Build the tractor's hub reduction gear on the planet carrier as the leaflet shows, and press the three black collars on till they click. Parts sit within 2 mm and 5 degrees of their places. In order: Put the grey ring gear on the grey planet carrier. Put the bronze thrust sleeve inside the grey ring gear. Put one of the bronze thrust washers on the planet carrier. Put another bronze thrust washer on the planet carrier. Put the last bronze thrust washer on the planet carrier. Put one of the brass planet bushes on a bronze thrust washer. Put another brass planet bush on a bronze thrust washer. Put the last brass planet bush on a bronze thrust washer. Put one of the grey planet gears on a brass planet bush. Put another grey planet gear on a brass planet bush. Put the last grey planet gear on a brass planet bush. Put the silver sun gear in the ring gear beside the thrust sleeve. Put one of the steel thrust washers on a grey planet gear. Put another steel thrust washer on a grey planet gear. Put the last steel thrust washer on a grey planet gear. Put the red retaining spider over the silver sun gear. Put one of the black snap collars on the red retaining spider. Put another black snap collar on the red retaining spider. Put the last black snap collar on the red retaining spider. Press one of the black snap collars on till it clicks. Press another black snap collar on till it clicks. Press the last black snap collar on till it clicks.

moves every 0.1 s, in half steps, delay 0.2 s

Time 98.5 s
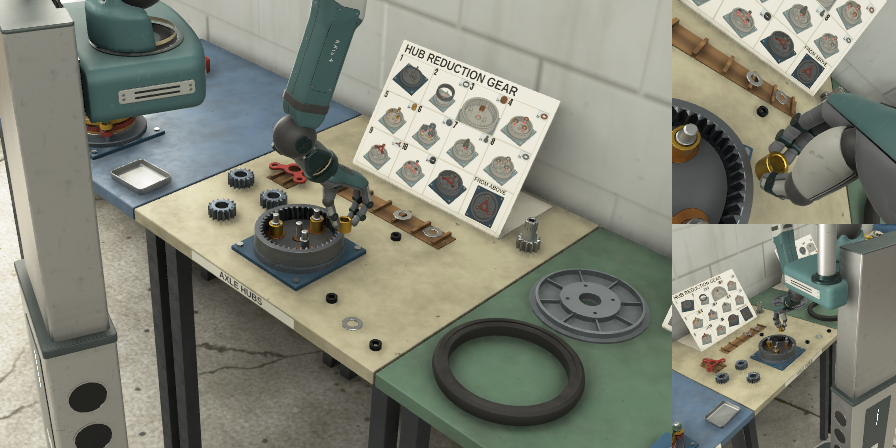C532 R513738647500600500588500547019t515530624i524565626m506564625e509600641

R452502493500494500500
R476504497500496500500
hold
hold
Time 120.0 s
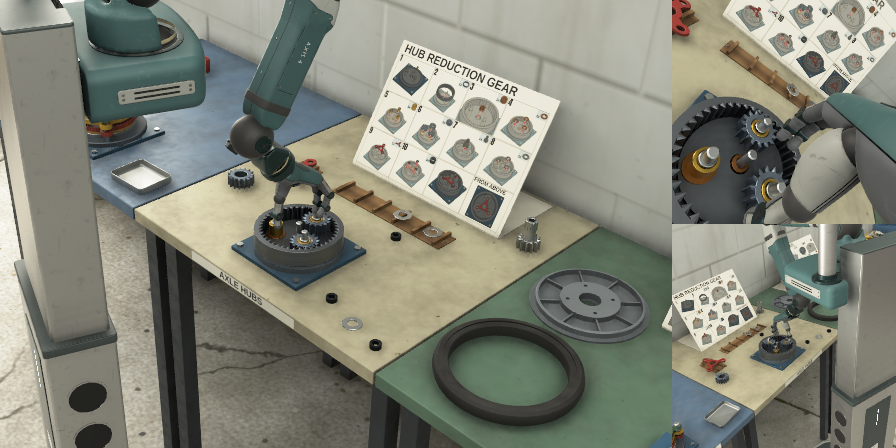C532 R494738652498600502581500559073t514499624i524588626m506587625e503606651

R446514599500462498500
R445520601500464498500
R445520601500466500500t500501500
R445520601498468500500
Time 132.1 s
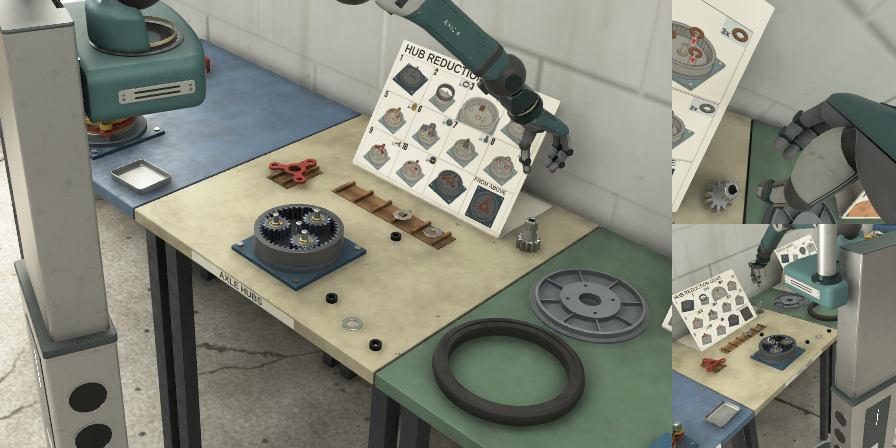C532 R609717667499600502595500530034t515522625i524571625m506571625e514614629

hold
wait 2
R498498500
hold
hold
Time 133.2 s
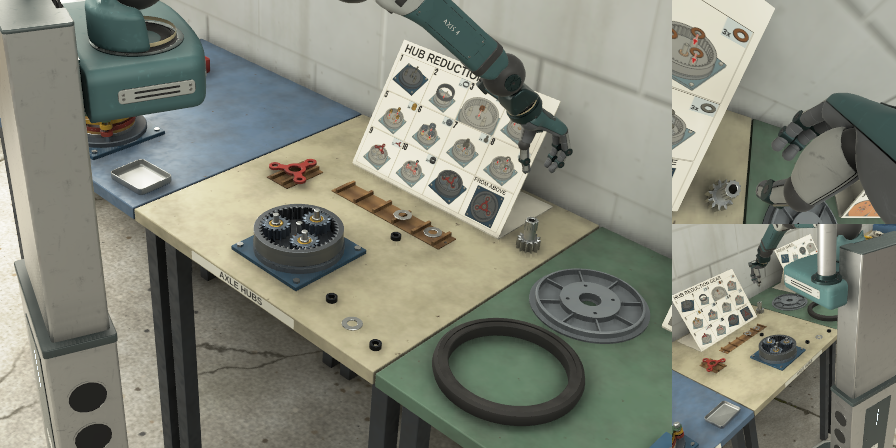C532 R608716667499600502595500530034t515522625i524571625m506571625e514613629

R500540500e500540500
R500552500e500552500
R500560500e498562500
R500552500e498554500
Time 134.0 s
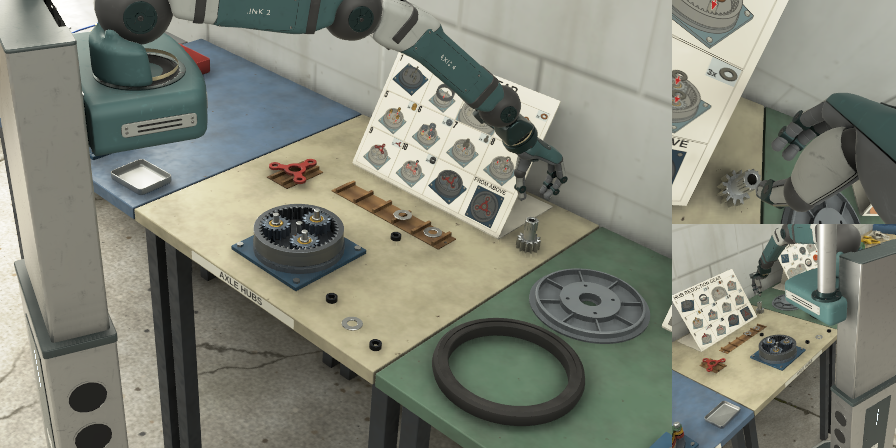C532 R608732667499600502595500530034t515522625i524571625m506571625e514628629

R500532500e502530500
R500520500e502518500
hold
hold
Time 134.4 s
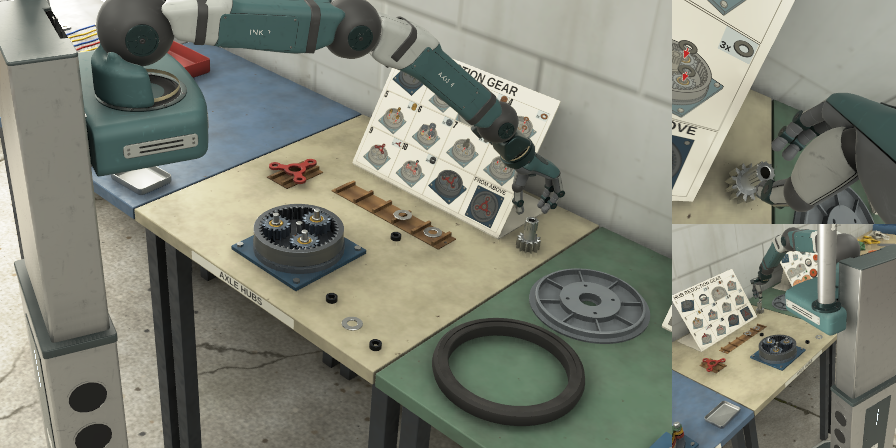C532 R608740667499600502595500530034t515522625i524571625m506571625e514636629

hold
hold
R500504500
R502512498
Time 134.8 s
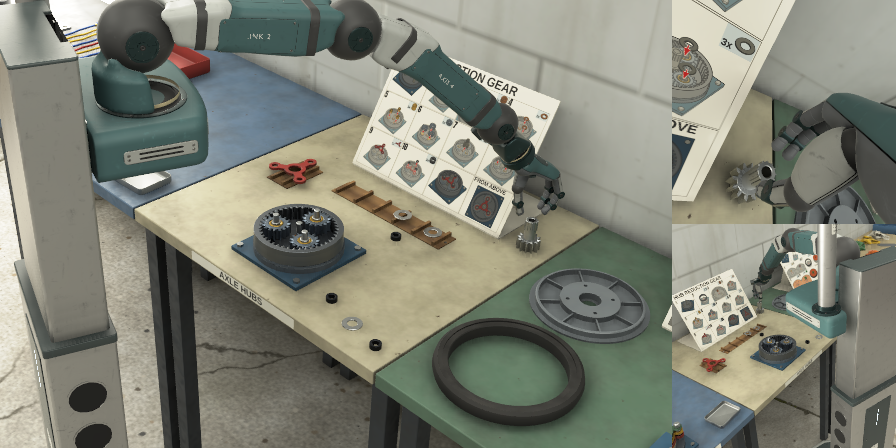C532 R608740667499600502595500530034t515522625i524571625m506571625e515637629

R505522495
R505528497
R502532498
R500528500
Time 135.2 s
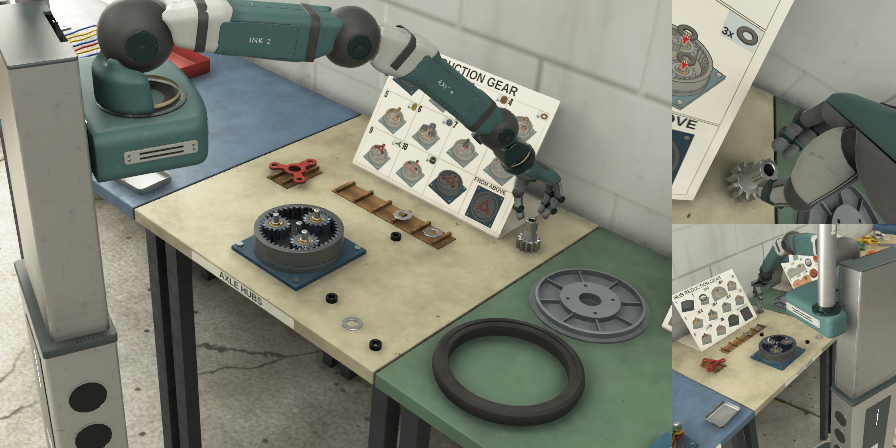C532 R609743666499600502595500530034t515522625i524571625m506571625e514640629

R500522500
hold
hold
R500500500
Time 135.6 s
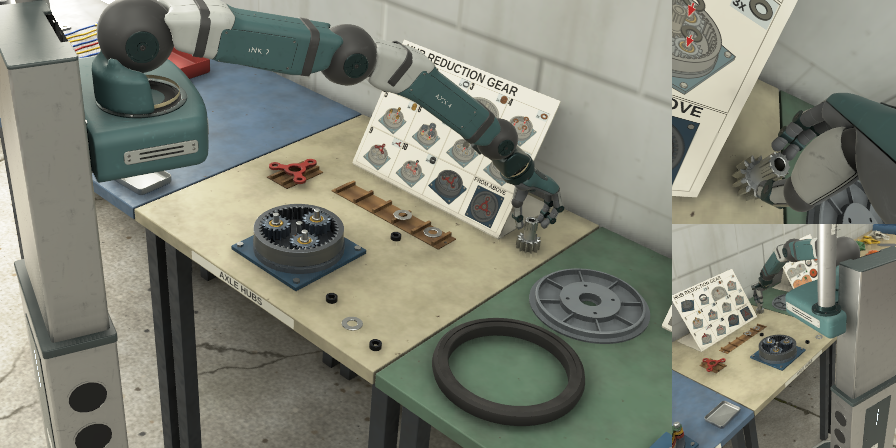C532 R609748666499600502595500530034t515522625i524571625m506571625e513648628

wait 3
Rt500507500i500496500m500495500
hold
Ri500496500m500495500
Rt500505500i500496500m500495500
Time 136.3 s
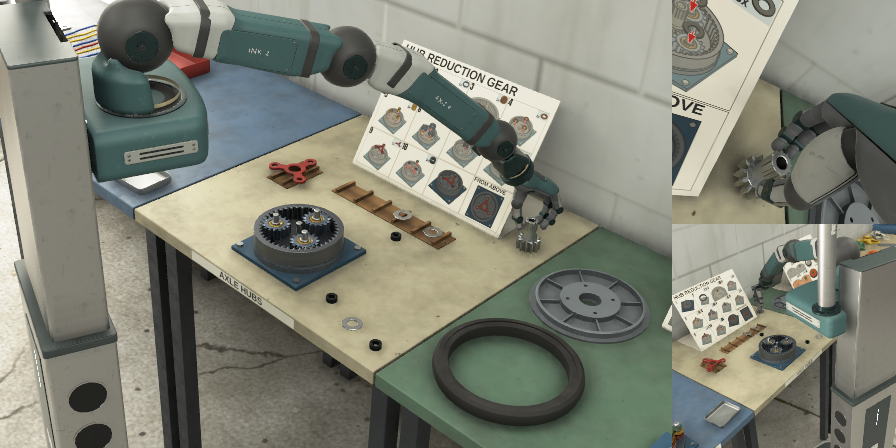C532 R609749666499600502595500530029t515525625i524569625m506569625e513648628

Rt500502500i500496500m500495500
Rt500500499i500495500m500495500
Rt500504499i500499500m500499499
Rt501510497i500498499m500498498
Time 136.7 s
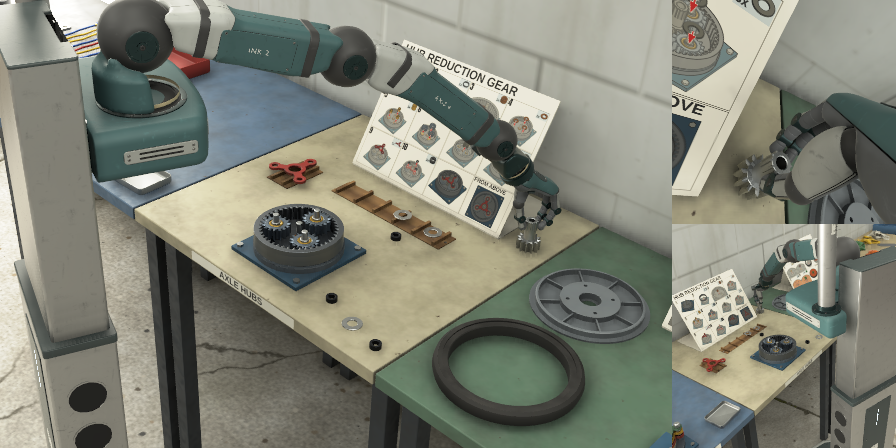C532 R609749666499600502595500530021t515529625i524565625m506565626e513648628

Rt501515496i499497498m500496497
Rt501515496i499495498m500495498
R498492500m500494498
R492478499t501512497i499494499
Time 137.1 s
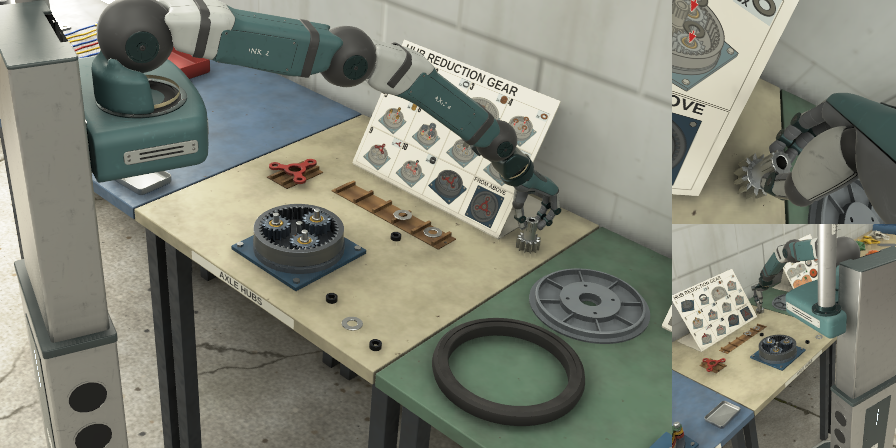C532 R609749666499600502595500530019t515530624i524565625m506564625e513648628

R472470496
R440472494500498500500t500511497
R410474491500496500500
R394474489500496500500
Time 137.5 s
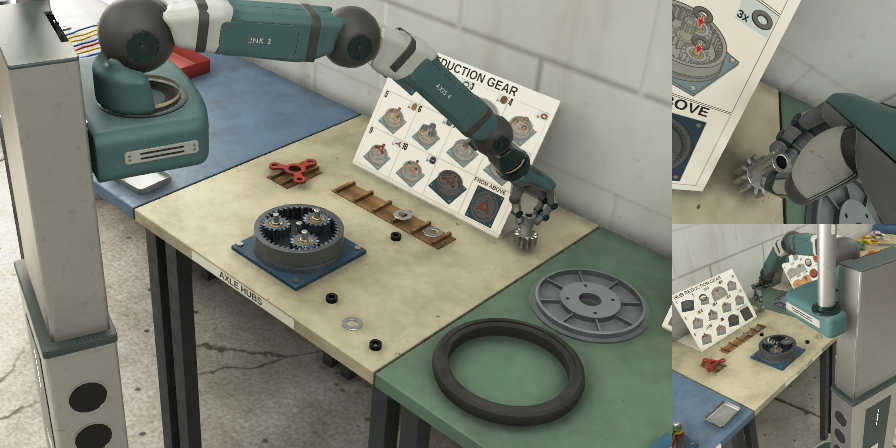C532 R605745666499600502595500530018t516532624i524565625m506565625e514640629

R391476489500496502500
R391480489500494502500
R392480491500494502500
R390480491500494502500
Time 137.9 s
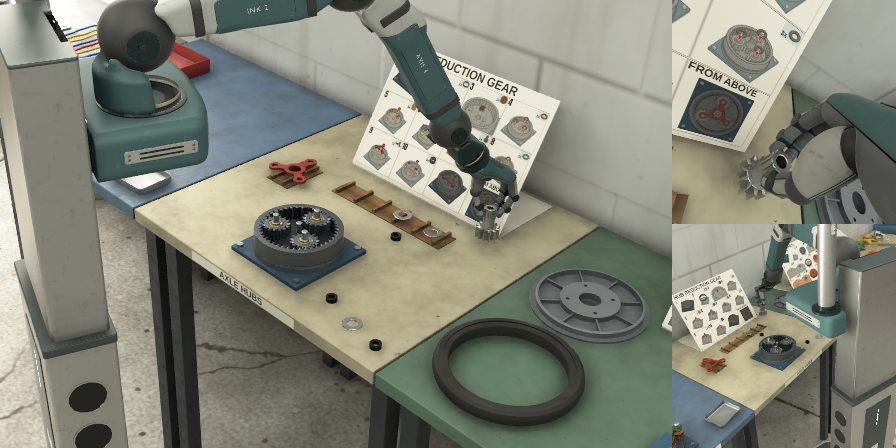C532 R584740664500600503594499533018t516531624i524565625m506564625e513617631

R390480491500494502500
R390480491500492502500
R390480491500492502500
R390480491500492502500
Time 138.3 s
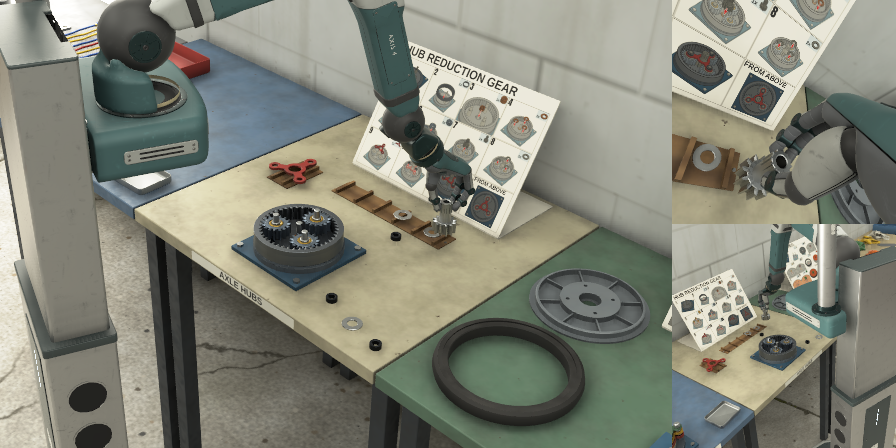C532 R562736662500600503593499537018t516531624i524565625m506564625e508603633

R390480491500490502500
R392480491500490502500
R392480493500488502500
R390480493500488502500
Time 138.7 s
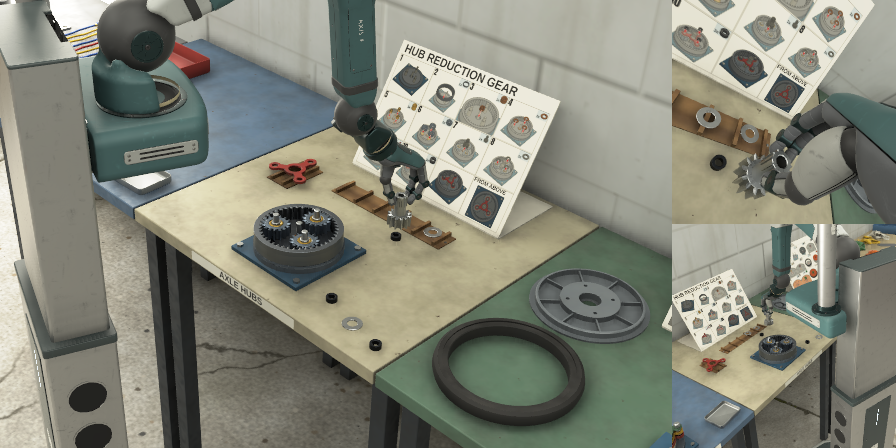C532 R543733660499600502591500542018t516531624i524565625m506565625e503594635

R390480491500488502500
R390480491500486500500
R392480491500484500500
R392482493500484502500
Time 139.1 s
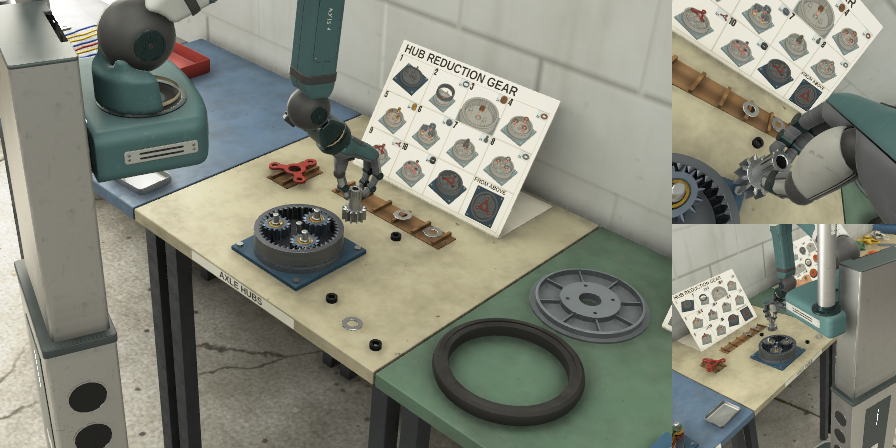C532 R518728658499600502587500550018t516531624i524565625m506565625e498588639

R406494493500484502500
R430514496500488502500
R460522498500492500500
R484514500
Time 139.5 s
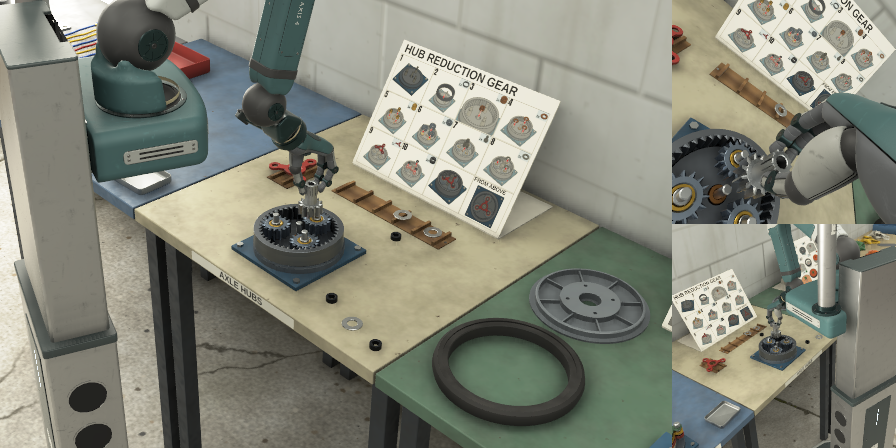C532 R498726656499600502580500560018t516531624i524565625m506564625e492587645

R496502501
hold
hold
R498502502
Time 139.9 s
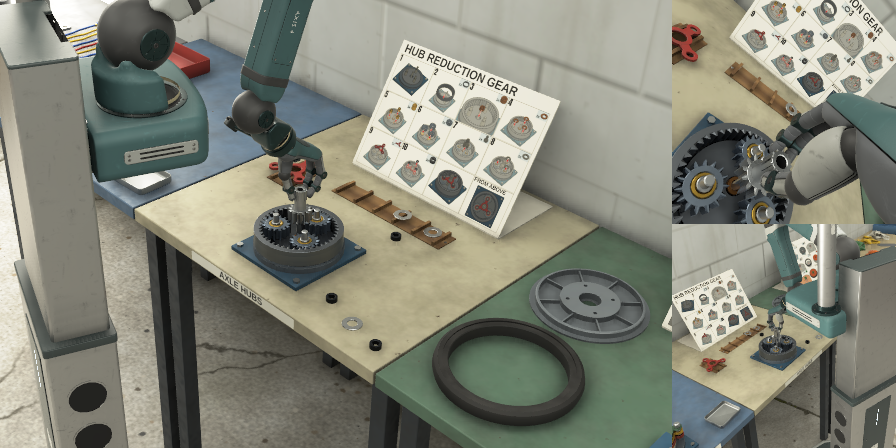C532 R494729656499600502579500561018t516531624i524565625m506565625e493591649

R497506504500498500500
R497510504
R498512502
R500510500500498500500
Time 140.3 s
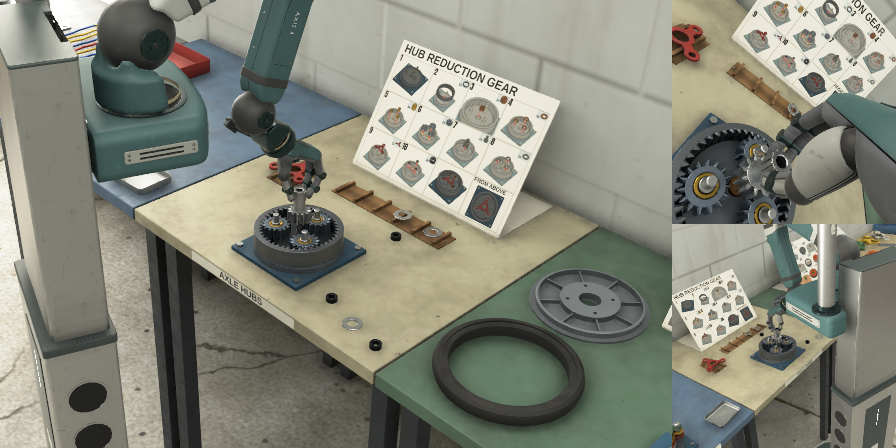C532 R494730656498600502579500562018t516531624i524565625m506565625e493592650

R500504500498496498500
R498502500495490495500
R496502497493486493500
R498502500491482493500
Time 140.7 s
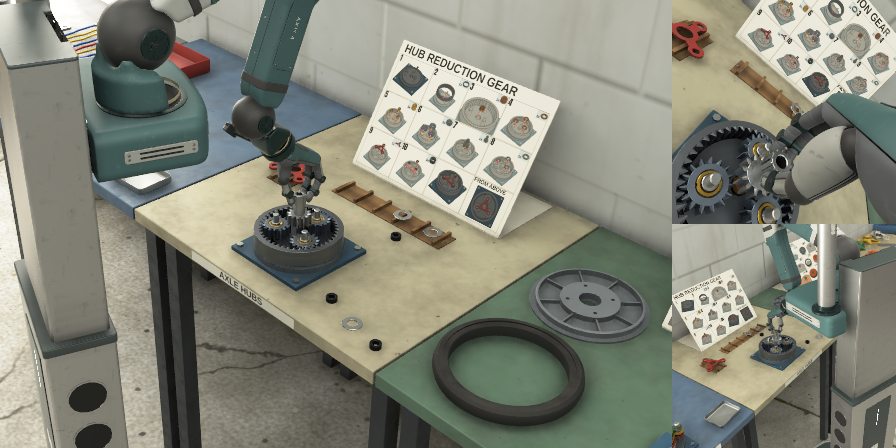C532 R494732656499600501577500564018t516531624i524565625m506565625e493595651

R498500500489480490500
R498500502491478491500
R496502499491480491500
R498502500495486493500
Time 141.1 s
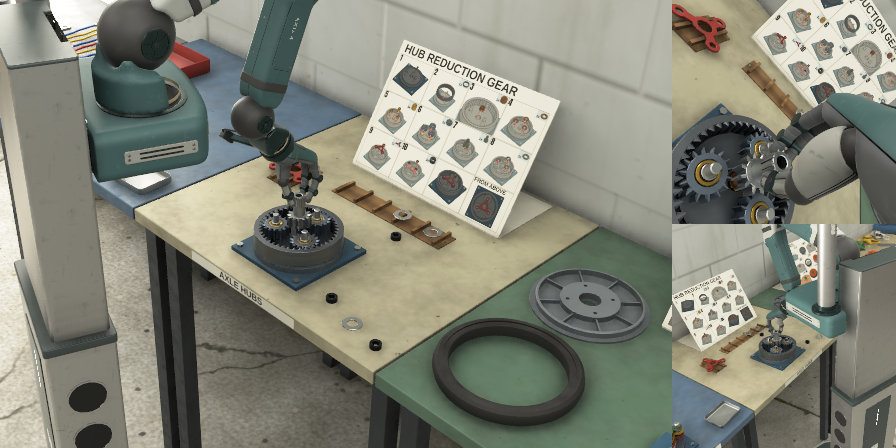C532 R493733656506600494568500573018t516531624i524565625m506565625e493595652

R500502500
R500508500498498500500
R500516498t499511497i499493498
R500526498
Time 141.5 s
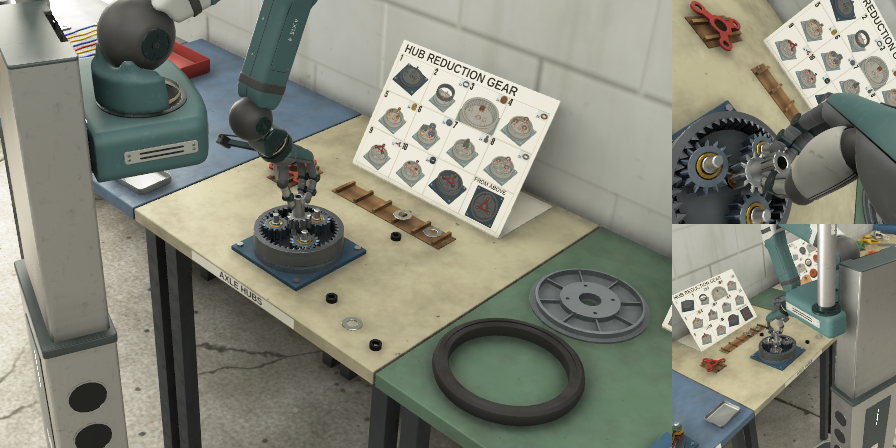C532 R493733656510599492562500579018t516531624i524565625m506565625e492596653

R500530500
R498522500
R498510498
hold
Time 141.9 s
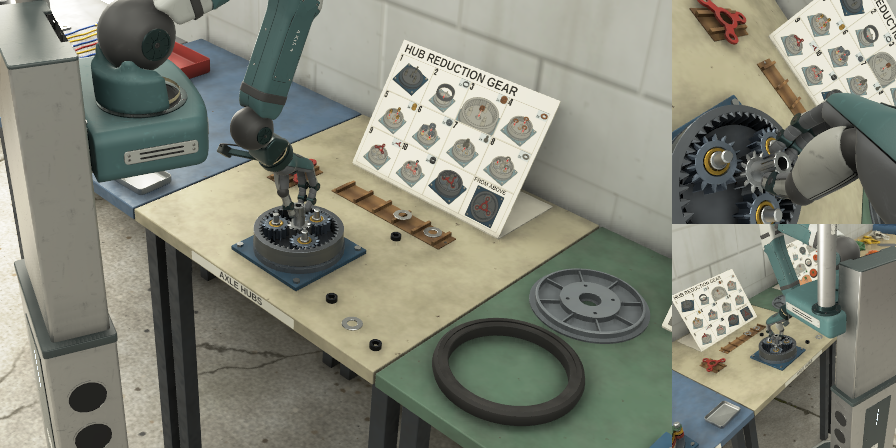C532 R493739656510599491561501579018t515531624i524564625m506565625e494601654

hold
Rt501508498i499496499m500495498
Rt500503499i500499499m500498499
Rt500499500i500501500m500501500
Rt500497500i500503500m500503500
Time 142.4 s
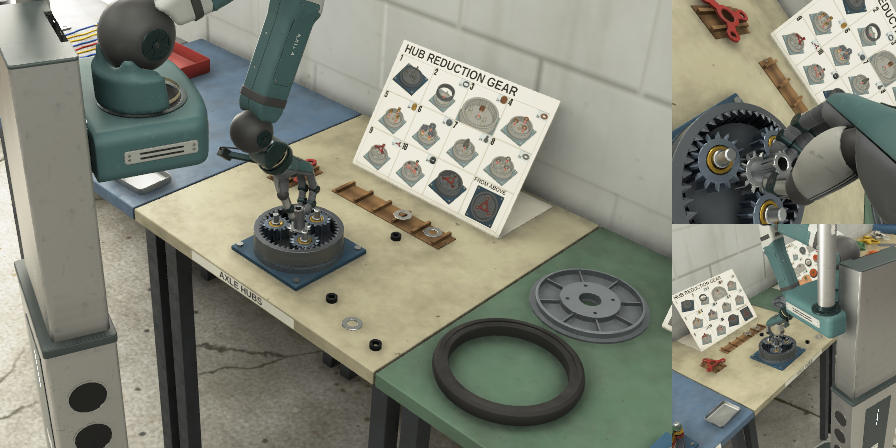C532 R493740656510599491562501579018t514531624i524565625m506565625e494603655

Rt500495500i500505500m500505500
Rt501492500i500507500m500506500
Ri500505500m500506500
Rt501496500i500501500m500502500
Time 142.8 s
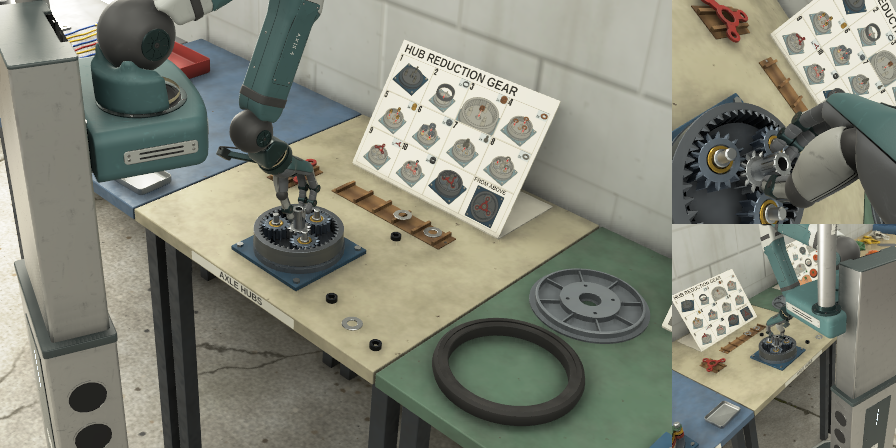C532 R493740656510599491562501579026t514527624i524569625m506569625e494603655

R500498500m500499500
R500488500
R500476500
R500468500
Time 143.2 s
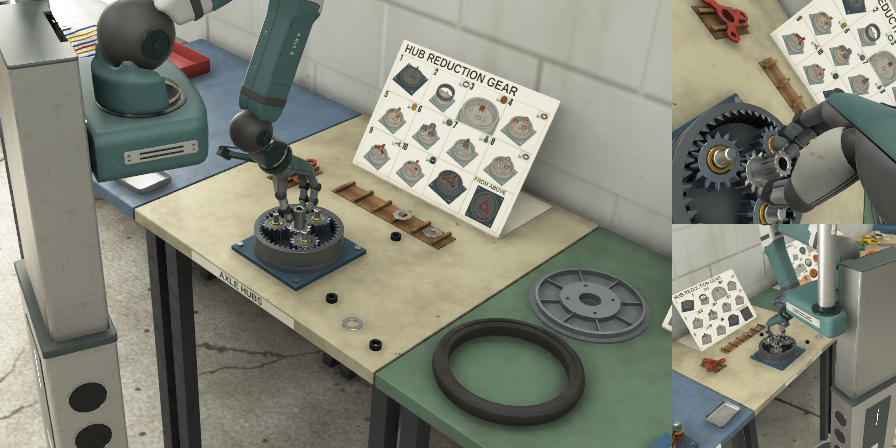C532 R493739656510599491562501579034t515522624i524571625m506572625e494603655

R500468500
R500478500
R500492500
hold
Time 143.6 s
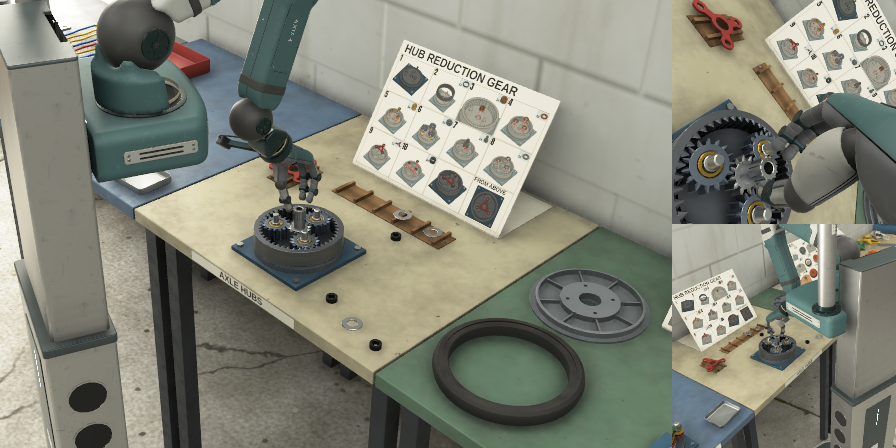C532 R493733656510599491562501579034t515522624i524571625m506571625e492597653

hold
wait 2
Rt500499501i500502501
Rt500492501i499510502m499491494
Rt500480502i496522502m499476477
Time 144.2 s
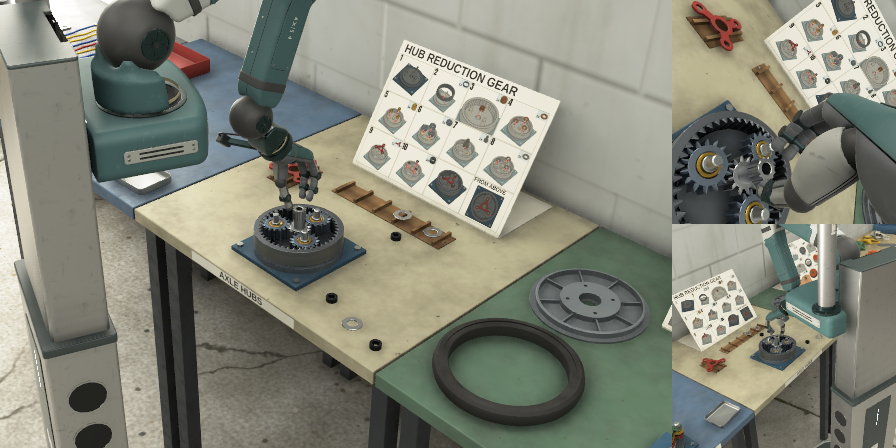C532 R493733656510599491562501579034t515522624i524571625m506571625e492595653

Rt500471499i493529499m499475462
Rt500473497i494524496m501484461
Ri495513496m501494475
hold
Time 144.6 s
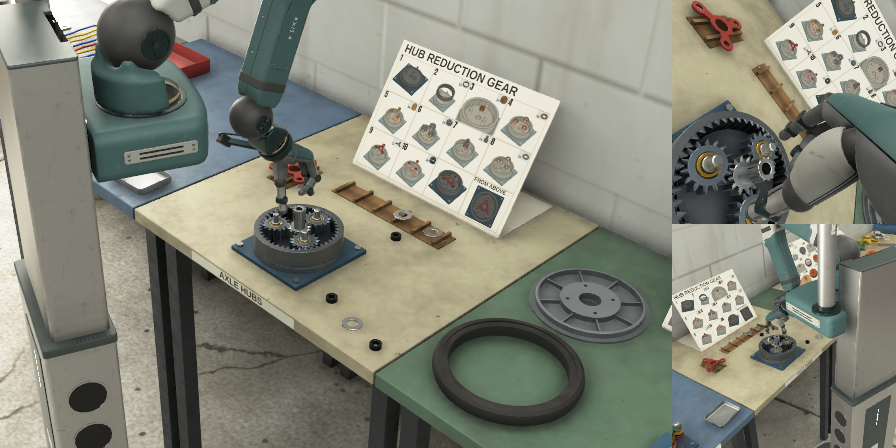C532 R493733656510599491562501579057t515500626i519597627m505546596e492595653

Rm500499494
Ri499501500m500500495
hold
hold
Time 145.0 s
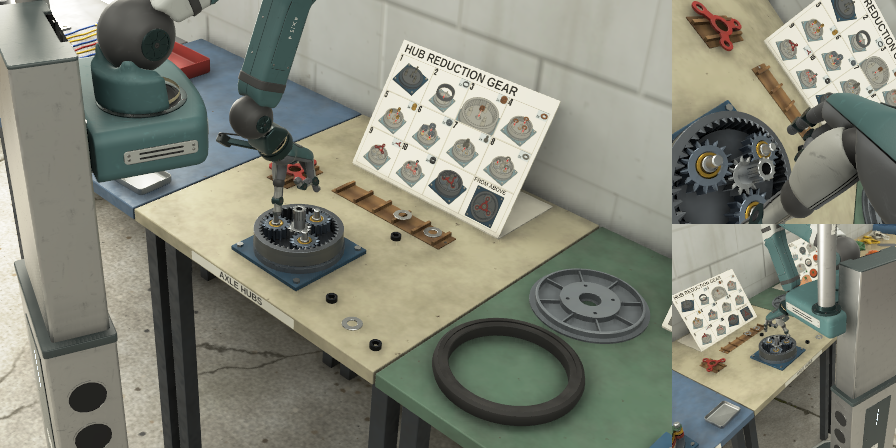C532 R493733656510599491562501579071t515488623i516605623m506543577e492595653

hold
R511502479502510500500t500504501i500495501
R522504459504522501500t500516501i500488502
R531516440504530503500t500516499i500484499
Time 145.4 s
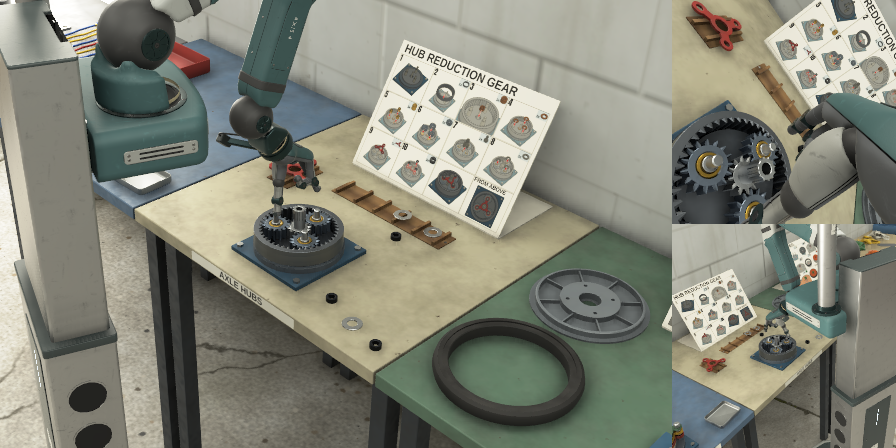C532 R493733656510599491562501579072t515488623i515606624m506544574e492595653

R536526430503536505500t500514496i500486494
R539534425503538505500t500510491i500487487
R539534423504540503500t501511484i501488484
R539534423506540503500t501507489i500496492
